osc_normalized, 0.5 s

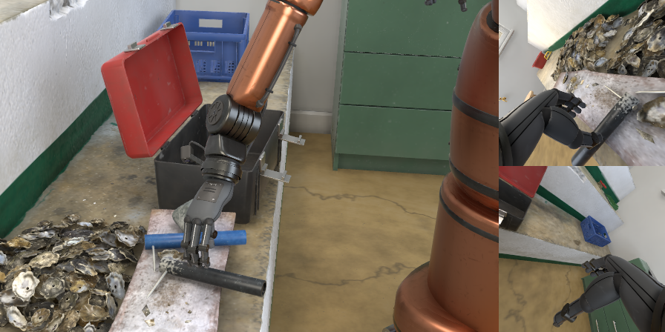R 399 -162 395, 0 0 -100, 100 0 0, 81, tips 13 -10 103, 18 89 104, 3 90 105, -11 90 102. L 204 697 108, -5 -2 -100, 46 -89 0, 50, tips 13 -8 105, 18 -71 105, 3 -70 105, -11 -71 102. Camera -572 1277 667, 70 -60 -39, -64 -76 3

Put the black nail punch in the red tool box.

[0.000, 0.000, 0.000, 0.000, 0.000, 0.000, -1.00, 0.000, 0.000, 0.000, 0.000, 0.000, 0.000, 0.000, 0.000, 0.000, 0.000, 0.000, 0.000, 0.011, 0.013, -0.272, 0.000, 0.000, 0.000, -0.25, 0.000, 0.000, 0.000, 0.000, 0.000, 0.000, 0.000, 0.000, 0.000, 0.000, 0.000, 0.000]
